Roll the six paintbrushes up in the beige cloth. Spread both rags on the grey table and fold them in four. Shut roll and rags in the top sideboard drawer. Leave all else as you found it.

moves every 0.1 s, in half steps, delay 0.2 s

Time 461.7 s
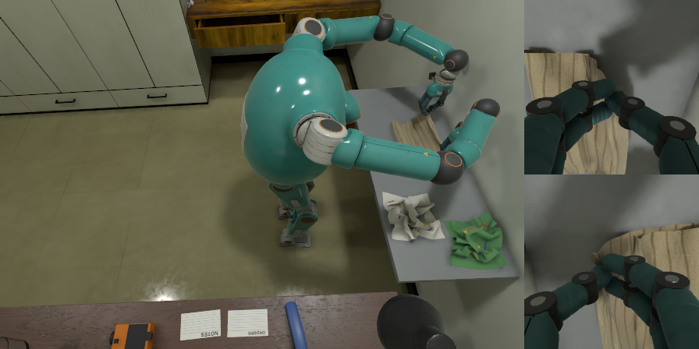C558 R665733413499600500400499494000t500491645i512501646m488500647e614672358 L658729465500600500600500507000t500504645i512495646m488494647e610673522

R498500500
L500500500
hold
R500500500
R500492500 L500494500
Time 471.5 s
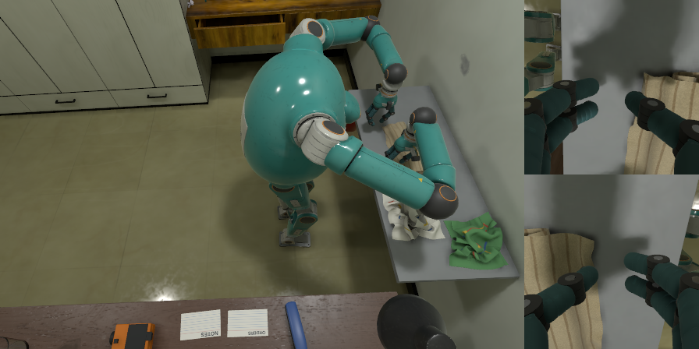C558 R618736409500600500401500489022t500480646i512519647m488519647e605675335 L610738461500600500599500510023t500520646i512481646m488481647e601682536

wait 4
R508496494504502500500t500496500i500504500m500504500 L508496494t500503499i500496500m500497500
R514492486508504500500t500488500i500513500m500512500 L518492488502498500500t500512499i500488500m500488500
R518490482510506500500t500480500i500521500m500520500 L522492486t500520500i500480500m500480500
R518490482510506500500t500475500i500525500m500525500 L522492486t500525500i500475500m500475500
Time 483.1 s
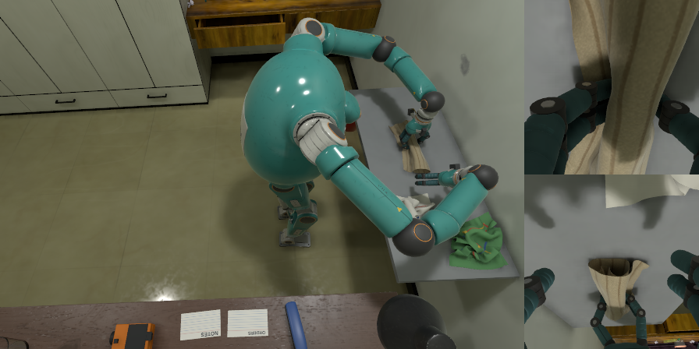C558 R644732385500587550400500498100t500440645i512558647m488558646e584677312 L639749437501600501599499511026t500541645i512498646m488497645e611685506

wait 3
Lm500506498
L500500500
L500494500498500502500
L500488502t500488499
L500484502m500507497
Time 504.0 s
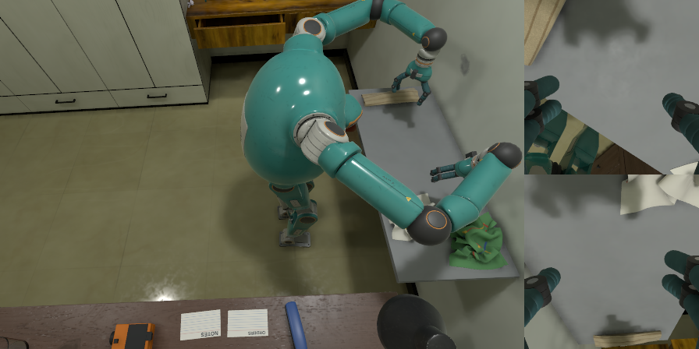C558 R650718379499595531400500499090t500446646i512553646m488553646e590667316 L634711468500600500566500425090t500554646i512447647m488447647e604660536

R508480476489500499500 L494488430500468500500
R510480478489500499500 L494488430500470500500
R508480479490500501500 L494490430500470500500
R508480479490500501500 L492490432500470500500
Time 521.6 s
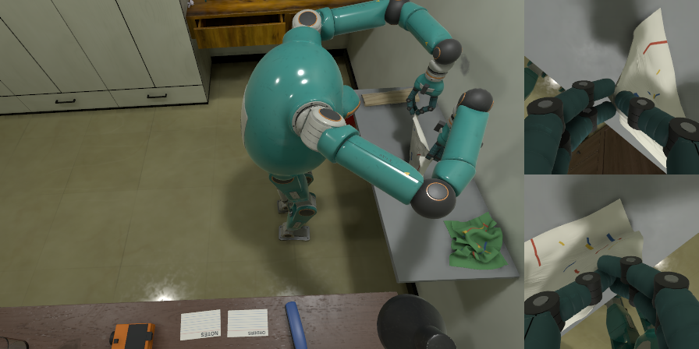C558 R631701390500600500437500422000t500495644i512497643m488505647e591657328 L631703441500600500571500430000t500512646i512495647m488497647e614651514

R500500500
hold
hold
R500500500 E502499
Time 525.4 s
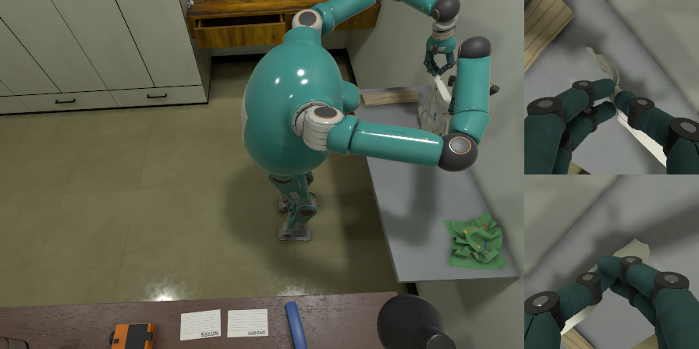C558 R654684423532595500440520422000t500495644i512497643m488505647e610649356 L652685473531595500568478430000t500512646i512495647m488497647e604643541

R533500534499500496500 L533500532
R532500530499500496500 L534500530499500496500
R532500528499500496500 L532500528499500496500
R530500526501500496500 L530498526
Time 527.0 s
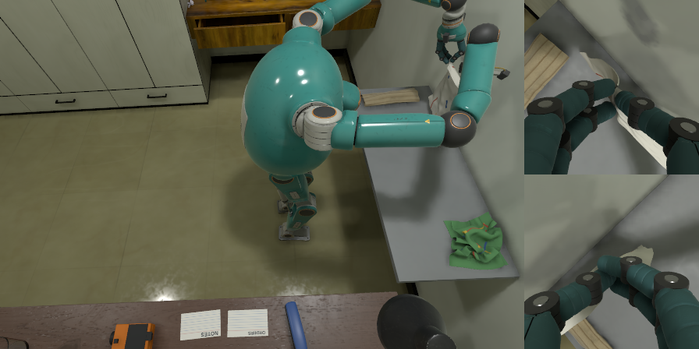C558 R669683437537593500441524422000t500495644i512497643m488505647e615649372 L667685488537593500567473430000t500512646i512495647m488497647e601645547

R491528491500500502500 L489530493501498504500
R491530491499500504500 L489530491
R487530494 L487532492501500504500
R483530494501500504500 L485532494
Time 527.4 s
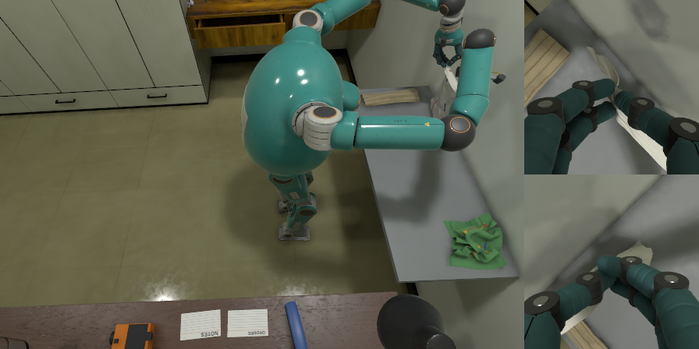C558 R667687437537593501441524422000t500495644i512497643m488505647e615651370 L666689487536593501568474431000t500512646i512495647m488497647e602646547

R481530492501500504500 L481530494501500504500
R479528495501498504500 L477528497501500504500
R475528497501498506500 L473530498499500506500
R471528498499500506500 L471528498499500506500
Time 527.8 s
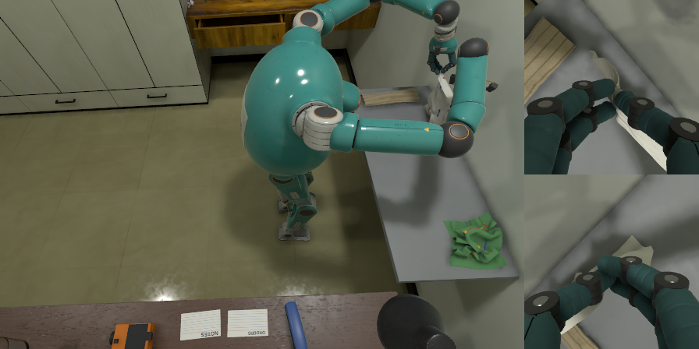C558 R664694435534594500441522422000t500495644i512497643m488505647e614654368 L662696485534594501568476431000t500512646i512495647m488497647e602649547

R469528498499500506500 L469528498501500506500
R467528498501500506500 L468528500501500506500
R467528496501502506500 L468528500499500506500
R467528496499500508500 L467528498499500506500
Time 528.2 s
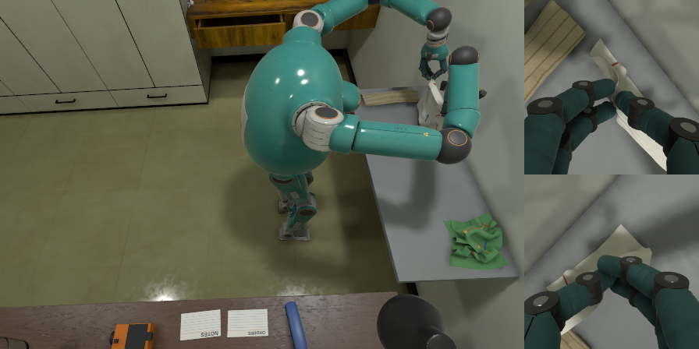C558 R658700435530595500441519422000t500495644i512497643m488505647e614658365 L656702485530595501569479431000t500512646i512495647m488497647e601652549

R467528498499500508500 L466530499501500508500
R467530498499500506500 L466530499501500508500
R466532499499500506500 L466530499501500506500
R466530499501500506500 L466530499499500506500
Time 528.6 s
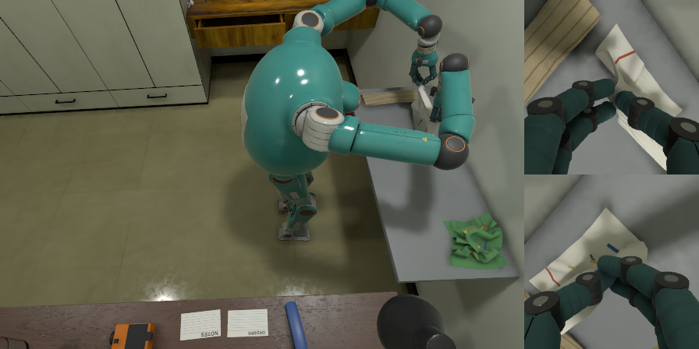C558 R650707434525597500439516422000t500495644i512497643m488505647e613661363 L648708484525597501570482431000t500512646i512495647m488497647e600655551

R465530497501500508500 L467530498499500508500
R465530497499500508500 L466530499501500508500
R467532498499500508500 L466530499501500506500
R467532498499500508500 L468530500499500506500
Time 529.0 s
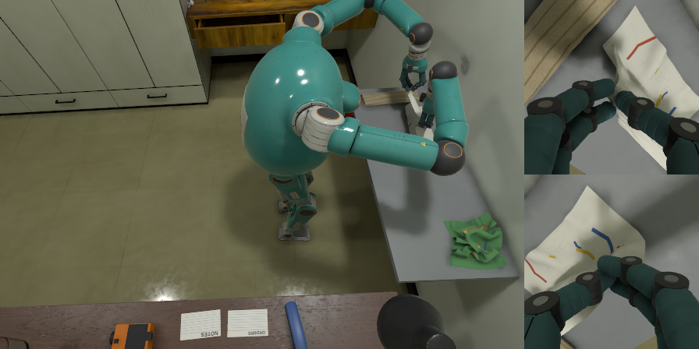C558 R643713434521598500439513422000t500495644i512497643m488505647e613665361 L641715484520598500571486431000t500512646i512495647m488497647e599658553

R467530498501500508500 L468532500499500508500
R466530499501500508500 L467532498499500508500
R467532498499500506500 L467532498501500508500
R467532498499500508500 L467530498501500508500
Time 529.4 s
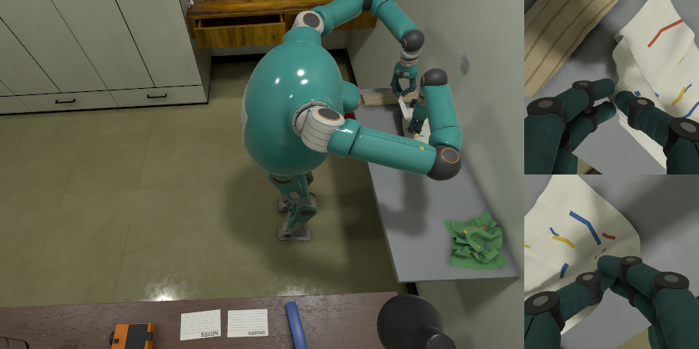C558 R635720433515599500438510422000t500495644i512497643m488505647e612669360 L633722484515599500571489431000t500512646i512495647m488497647e598661554

R470530500499500508500 L467530498499500508500
R470530500501500508500 L470530500499500508500
R470530500501500508500 L470530500499500508500
R471528498499500506500 L470528500501500508500e500510502
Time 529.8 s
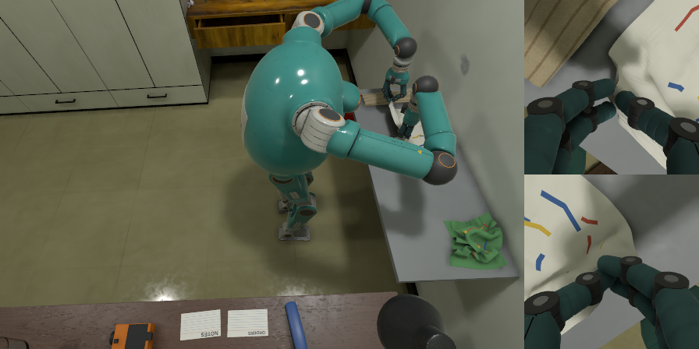C558 R628727433509600500438506422000t500495644i512497643m488505647e611674359 L626729483509600500572493431000t500512646i512495647m488497647e598665555

R471528498499500506500 L472528500501500508500e500508500
R471528498499500506500 L473526498499500506500
R474524499501500506500 L473524498499500504500
R474526499501500506500 L472526500501500504500
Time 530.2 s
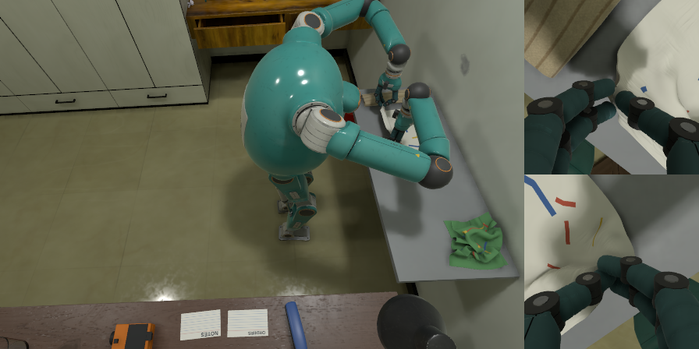C558 R621734433504600500437502422000t500495644i512497643m488505647e610678359 L619735483503600501572498431000t500512646i512495647m488497647e598668555

R474524499 L474524499501500504500
R474524499 L474524499
R476522499 L476524499
R478520499 L476520499
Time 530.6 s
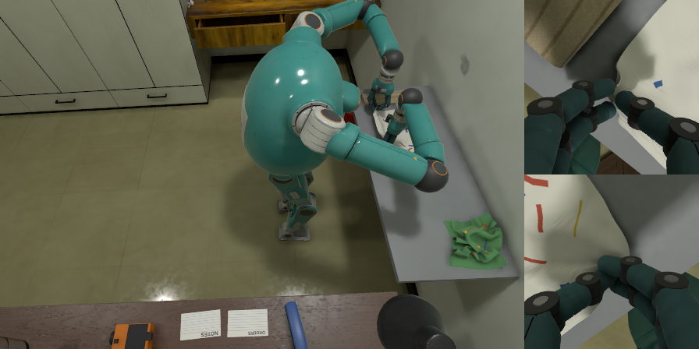C558 R615739433501600500437500422000t500495644i512497643m488505647e609682358 L613741483500600500572500431000t500512646i512495647m488497647e597671555

R486514498 L486512500
hold
R500500500
L500500500
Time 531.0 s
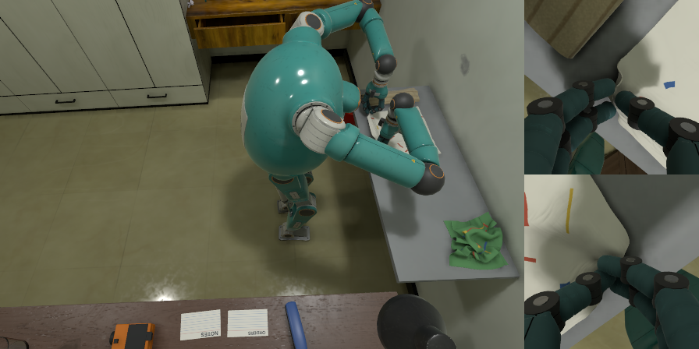C558 R611743432501600500437500422000t500495644i512497643m488505647e608685358 L608745483500600500572500431000t500512646i512495647m488497647e596674556

Rt500516491i500492496
Rt500510494i500498498m500489494 Lt500483491i500510494m500512493
Rt500496499i500512502m500503498 Lt500497497i500497498m500496498
Rt500486501i500521503m500513499 Lt500508499i500487499m500485499
Rt500483502i500521503m500515500 Lt500510500i500485500m500483499
Rm500513501 Lt500510501i500487501m500485500
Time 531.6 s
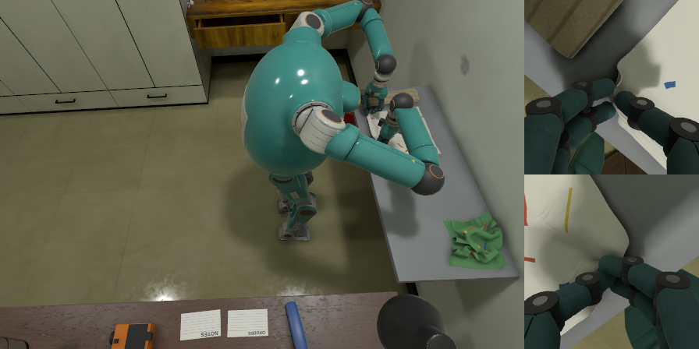C558 R611743432501600500437500422000t500495643i512499643m488505646e608685358 L608745483500600500572500431000t500511645i512494646m488496647e596674556

Rt500494501i500507501m500506501 Li500494501m500493501
Rt500499501
Lt500500501
Lt500499500
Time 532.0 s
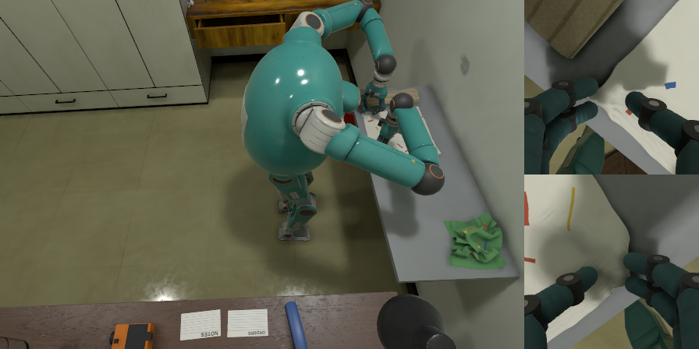C558 R611743432501600500437500422024t500478645i512519646m488520647e608685358 L608745483500600500572500431025t500522645i512480646m488479647e596674556

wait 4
R495498495 L495500507
R490496487 L489498512
R488494485 L485494512
R488492485 L487490512
R490488487 L489488512
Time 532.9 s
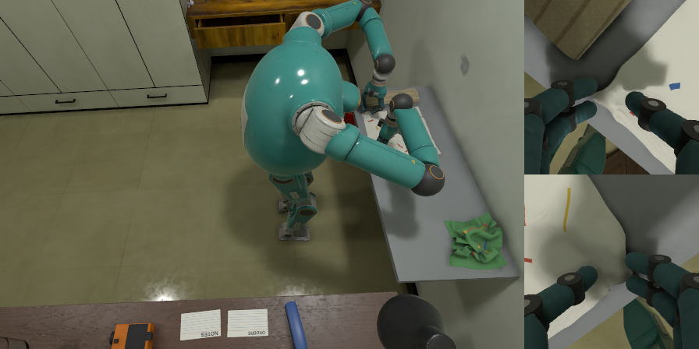C558 R610743431501600500437500422023t500479646i512519646m488520647e608685356 L607745484500600500572500431024t500521645i512479647m488479647e595674557

R492486489 L489486510
R495482493 L491482507
R496478497 L497478504
R498476498 L498476502
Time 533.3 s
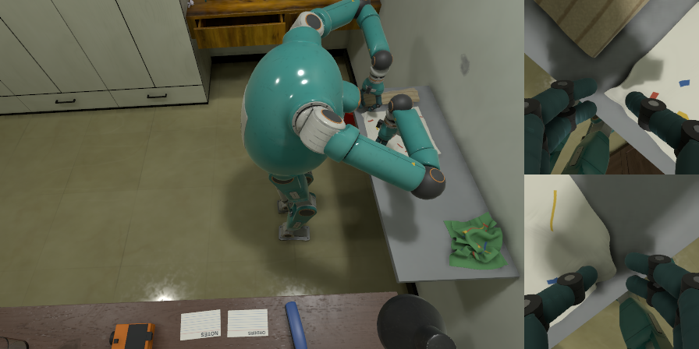C558 R608741428501600500437500422023t500479646i512519646m488520647e607683353 L605742486500600500572500431024t500521645i512479647m488479647e593672560

R500478498 L498478500
R500478500 L500478500
R500478500 L500478500
R500480500 L500480500
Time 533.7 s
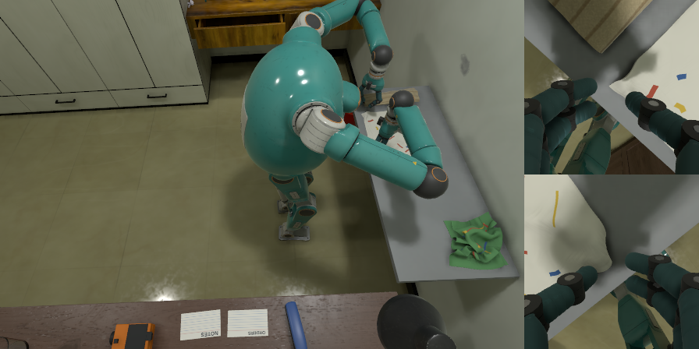C558 R607736428501600500437500422023t500479646i512519646m488520647e607681353 L604737487500600500572500431024t500521645i512479647m488479647e593669561

R500484500 L500484500
R500490500 L500490500
hold
hold
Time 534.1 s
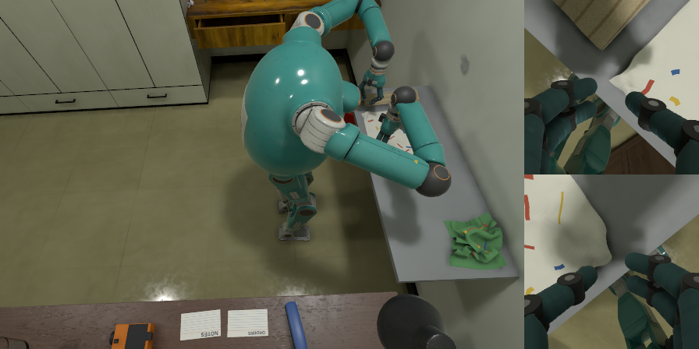C558 R607731428501600500437500422023t500479646i512519646m488520647e608678353 L604733487500600500572500431024t500521645i512479647m488479647e593666561

hold
E500508
E500529
E500554
E500567
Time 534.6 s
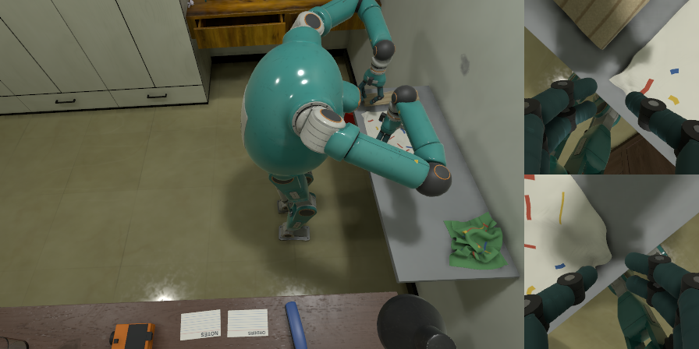C558 R607731428501600500437500422023t500479646i512519646m488520647e608678353 L604732487500600500572500431024t500521645i512479647m488479647e593666561

E500557
hold
hold
hold
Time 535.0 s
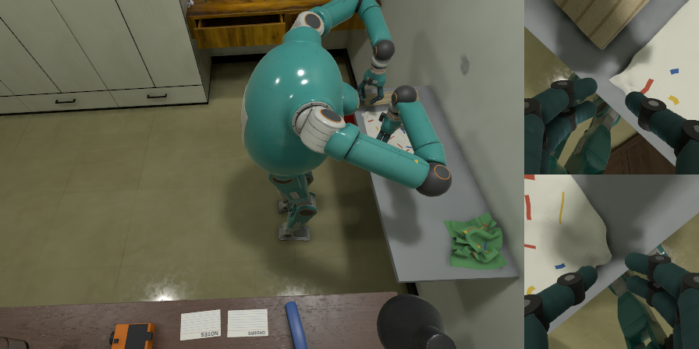C558 R607731428501600500437500422023t500479646i512519646m488520647e608678353 L604732487500600500572500431024t500521645i512479647m488479647e593666561

hold
hold
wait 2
R510492483500508500500t500492500i500508500m500508500 L506490483500492500500t500508500i500493500m500493500
R517482463500518502500 L512480466500486500500
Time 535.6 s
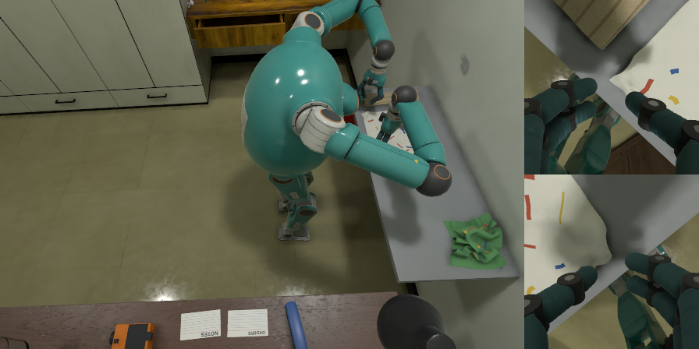C558 R607731428501600500437500422023t500479646i512519646m488520647e608678353 L604732487500600500572500431024t500521645i512479647m488479647e593666561

R520478453500524502500i500507500 L514476456500484500500t500507500i500494500
R522480453500526500500 L514476454500482502500i500497500
R524478452500526500500 L514474452500480502500e536488453
R526478450500526500500 L516474451500482500500
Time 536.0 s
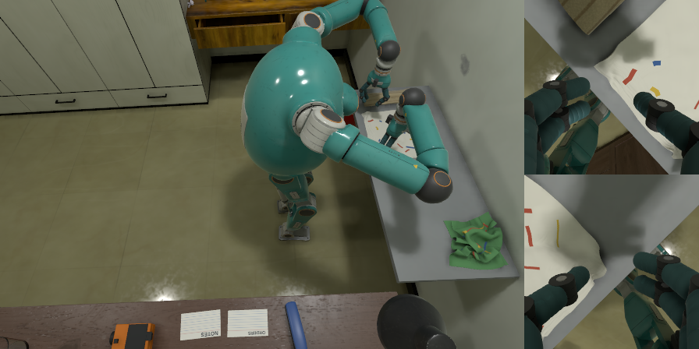C558 R611727420500600500427500432038t500471646i512527647m488527647e605675347 L606728480500600500579500438038t500529645i512473647m488473647e597666556

R527482448498526500500 L515476450500482500500
R529484446498528500500 L515478446500480500500
R531490443500530500500 L515482444500478500500
R535494443500530500500e469480462 L514486442500480500500
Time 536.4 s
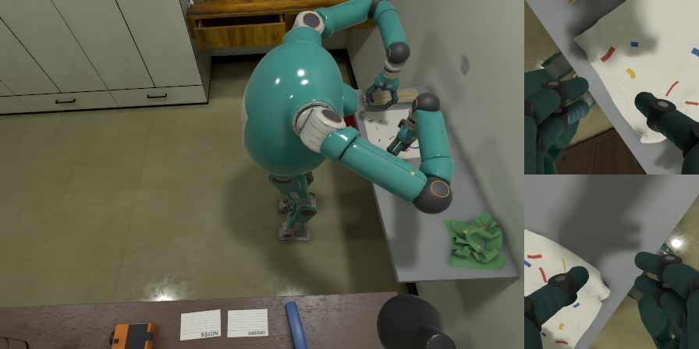C558 R616723409500600500415500448039t500471646i512528647m488528647e600671337 L610723469500600500587500451040t500529645i512472647m488473647e605663545

R536498441500530500500 L514488440500480500500
R538500440500530500500 L516490439498480500500
R538502438498530500500 L516490437498480500500
R540500438498532500500 L514490438500478500500
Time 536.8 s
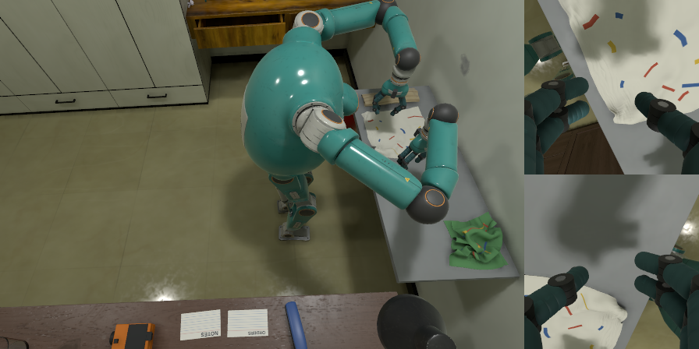C558 R624722396500600500405500468039t500471646i512528647m488528647e593667329 L613720456500600501594500465040t500529645i512472647m488473647e610662532

R540500438500532500500 L514490438500478500500
R540500438500532498500 L514490438500480500500
R538500438500530498500 L516490437500480500500
R538500440500530500500 L516490439500480500500
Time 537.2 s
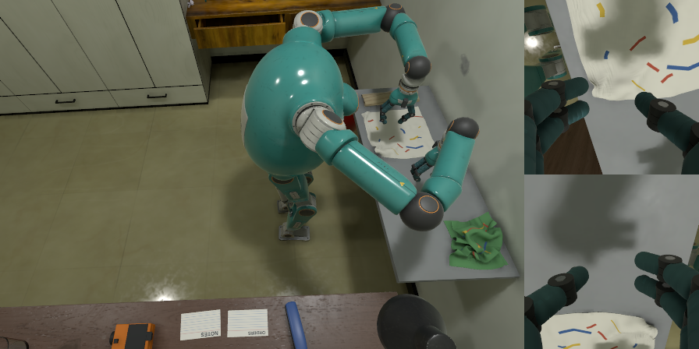C558 R633722382499600500400499492039t500471646i512528647m488528647e587666324 L616718442500600500598501481040t500529645i512472647m488473647e614662518

R536502441500530500500 L514490440498480500500
R535502443498530500500 L512492440498480500500
R531504447498530498500 L512492442500482498500
R528508450500528498500 L511496444500484498500
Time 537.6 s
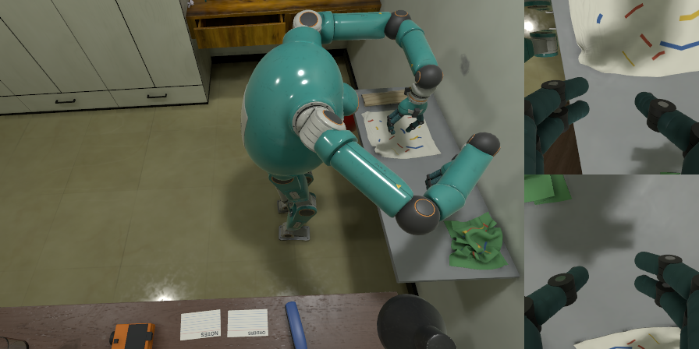C558 R641722369499600500401499515039t500471646i512528647m488528647e584664321 L620715428499600500600501496040t500529645i512472647m488473647e615660505

R524510452500528500500 L509498444500486500500
R520510457500528500500 L507500447500486500500
R517512459498526500500 L507500449498486500500
R515512460498524498500 L508500453498488500500
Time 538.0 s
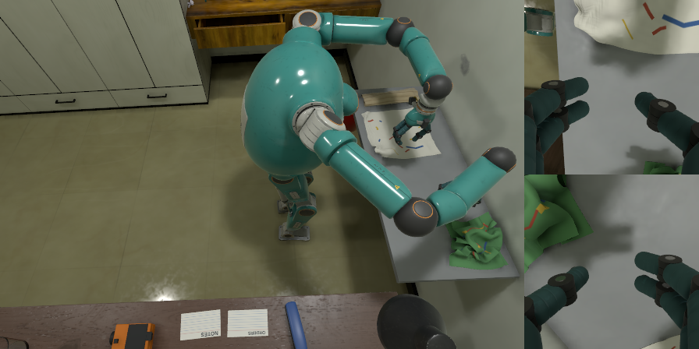C558 R647724358499600500407499537039t500471646i512528647m488528647e583665320 L622715416500600501600500508040t500529645i512472647m488473647e614659492

R515512464500522498500 L506500455500488500500
R514510466500520500500 L507500459500490500500
R508506481500512500500 L505500475
L501500492500498498500
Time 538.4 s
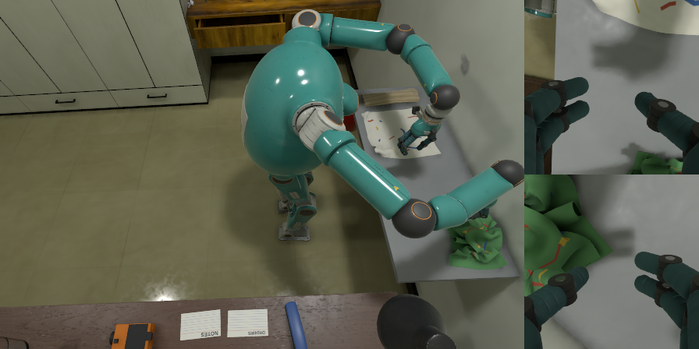C558 R650726349500600500415500553039t500471646i512528647m488528647e582665320 L623715406500600501598500518040t500529645i512472647m488473647e611658481

hold
R500500500
R500502500
R498514502500498502500
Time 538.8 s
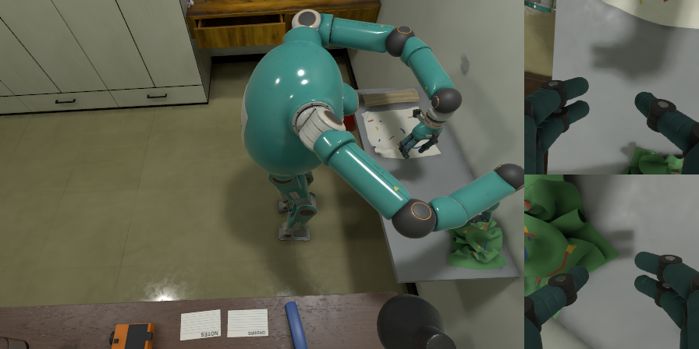C558 R651727348500600500417500556039t500471646i512528647m488528647e582666320 L624715404500600500598500519040t500529645i512472647m488473647e610658477

R495526507500496502500
R493534507503496504500
R491536507503494504500
R491540507503494504500
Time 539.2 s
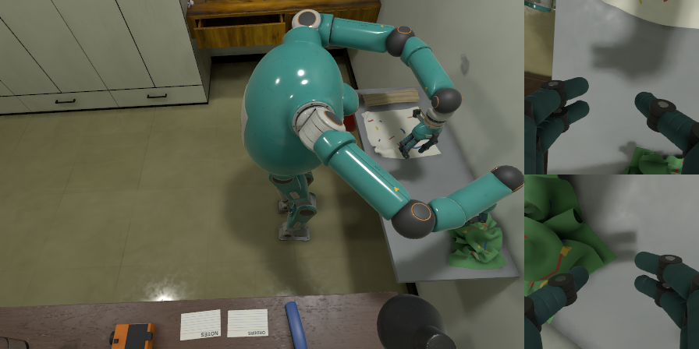C558 R650731349499600500416499554039t500471646i512528647m488528647e582667320 L624715403500600500598500519040t500529645i512472647m488473647e610658477

R493540507503494504500
R493540507503494504500
R495536507
R497536504500498500500
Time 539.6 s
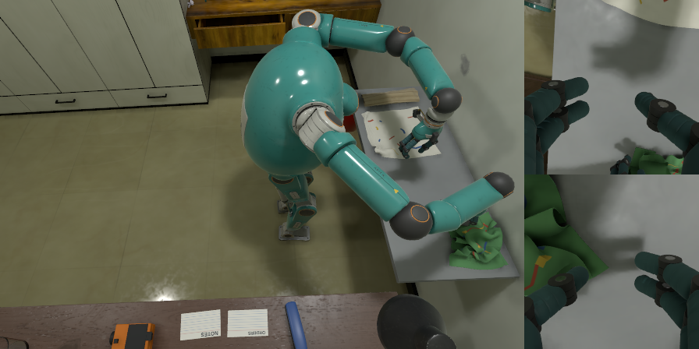C558 R648739350495600502414495550039t500471646i512528647m488528647e582671321 L624715403500600500598500519040t500529645i512472647m488473647e610658477

R498532502
R500518500
hold
hold
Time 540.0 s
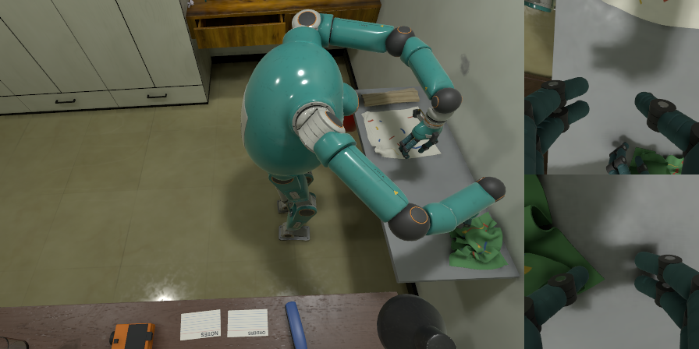C558 R648746351495600502413494549039t500471646i512528647m488528647e583675321 L624715403500600500598500519040t500529645i512472647m488473647e610658477

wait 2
R500502500
R500504500
R500506500
R500506500
hold
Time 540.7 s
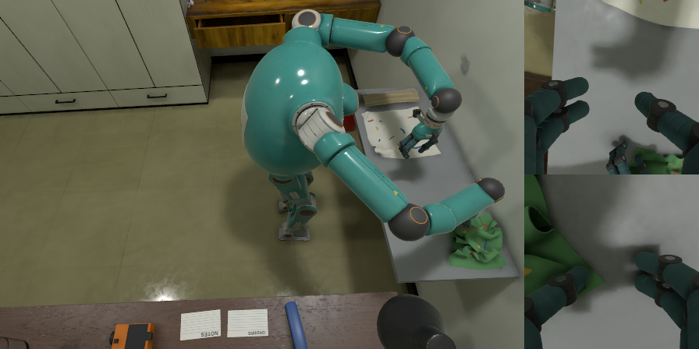C558 R648747351495600502413494549039t500471646i512528647m488528647e583675321 L624715404500600500598500519040t500529645i512472647m488473647e610658477

R498506500
Rt500499500
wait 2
R496504503
R489504508
R483504512
R482504515
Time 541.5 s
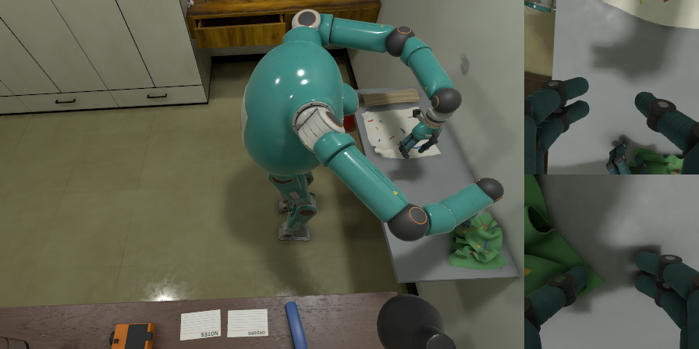C558 R648747351496600502413495549040t500471645i512528647m488528647e583675321 L624715404500600500598500519040t500529645i512472647m488473647e610658477

R482504515
R480502515
R478502517503498504500
R478504517t500501500
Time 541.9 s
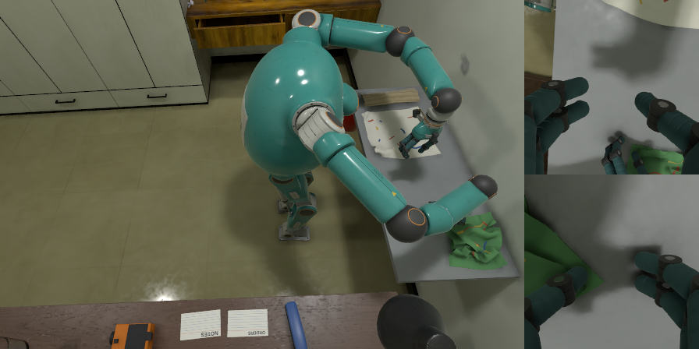C558 R644747354496600502413495549040t500470645i512528647m488528647e581675320 L624715404500600500598500519040t500529645i512472647m488473647e610658477

R478504517500500502500
R478502517
R478502517
R478504517
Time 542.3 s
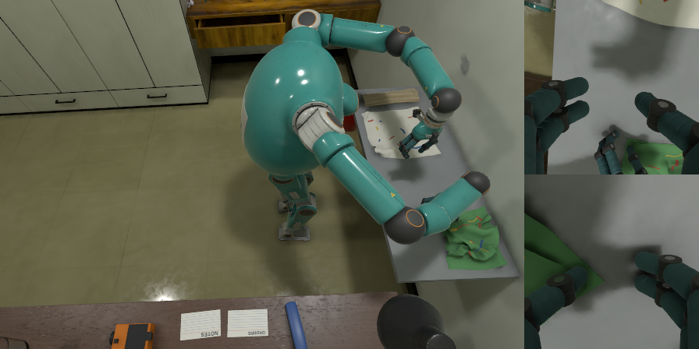C558 R640747357495600503413494548040t500470645i512528647m488528647e580674319 L624715404500600500598500519040t500529645i512472647m488473647e610658477

R478502517t500501500
R478502517
R480504517
R482502515t500502501
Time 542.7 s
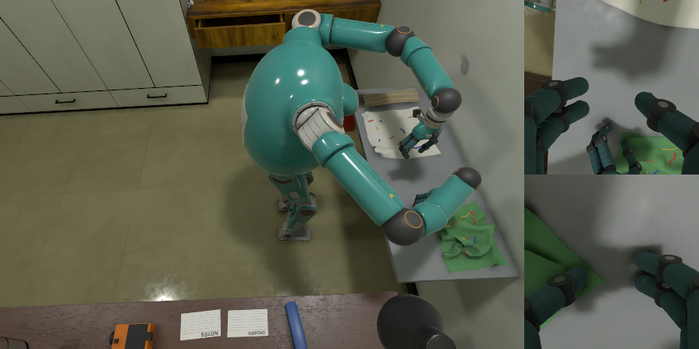C558 R636747361495600502413494549040t500470645i512528647m488528647e578674318 L624715404500600500598500519040t500529645i512472647m488473647e610658477

R482502515
R482504513
R487504510t500501500
R493504505501500504500
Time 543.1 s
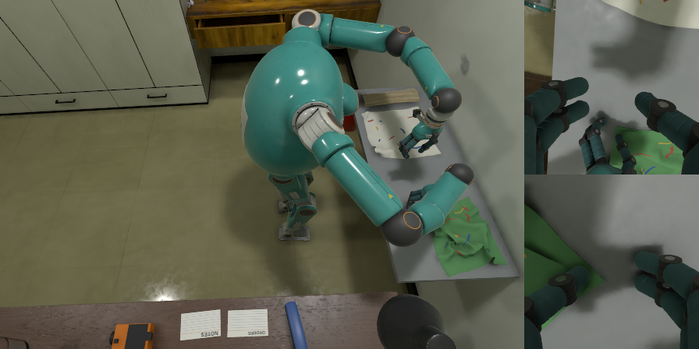C558 R632747364495600503413494548039t500471646i512528647m488528647e577674317 L624715404500600500598500519040t500529645i512472647m488473647e610658477

hold
hold
Rt500500499
R489504508
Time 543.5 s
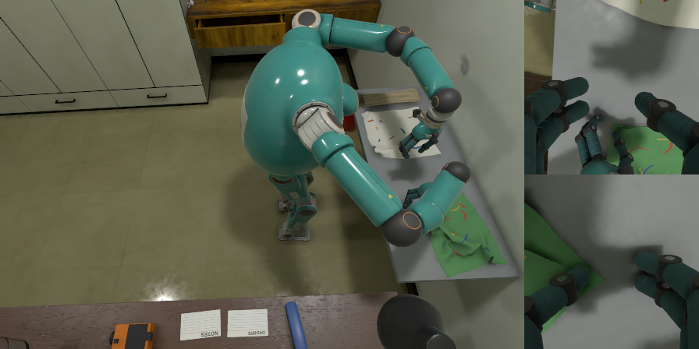C558 R630747366494600503413494549039t500472646i512528647m488528647e577674317 L624715404500600500598500519040t500529645i512472647m488473647e610658477

R480502517
R476502519t500499500
R475502522
R473500522
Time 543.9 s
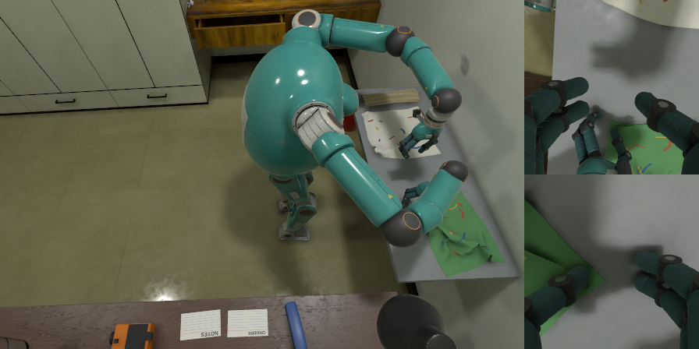C558 R628747367494600503413493548039t500472645i512528647m488528647e577674317 L624715403500600500598500519040t500529645i512472647m488473647e610658477

R471500524
R471502524502500500500
R471502526
R469502526
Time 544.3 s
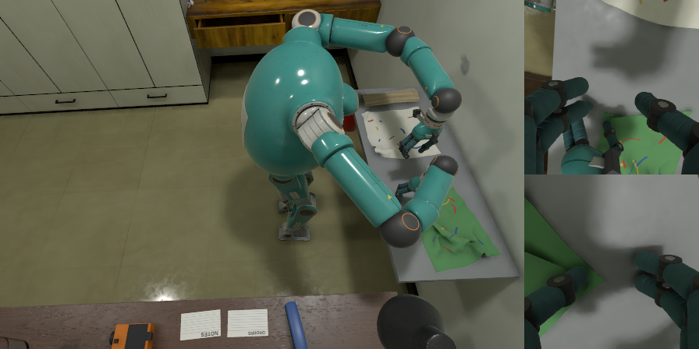C558 R622747372494600503413493549040t500471645i512528647m488528647e576674317 L624715403500600500598500519040t500529645i512472647m488473647e610658477

R469502526t500501501
R469500524
R471500524
R471502524
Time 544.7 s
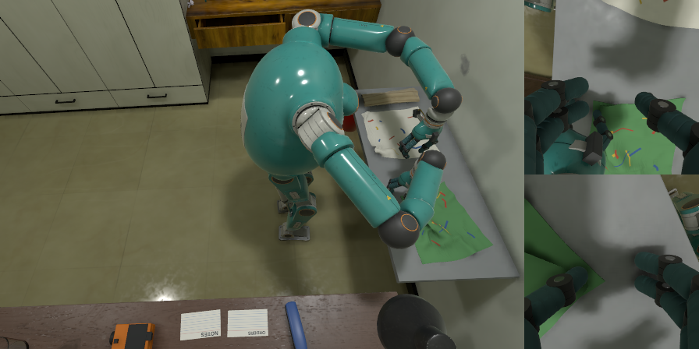C558 R616747378494600503413493548040t500470645i512528647m488528647e576675317 L624715404500600500598500519040t500529645i512472647m488473647e610658477

R471502526
R473500524
R477500521
R476500519
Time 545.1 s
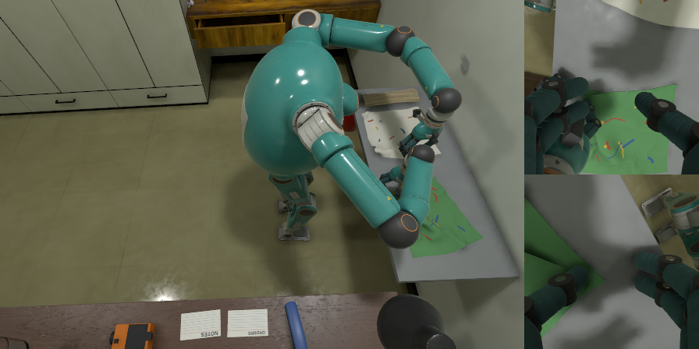C558 R609747383494600503413493548040t500471646i512528647m488528647e576676317 L624715404500600500598500519040t500529645i512472647m488473647e610658477

R478500517t500500499
R487502510
R497502504
hold
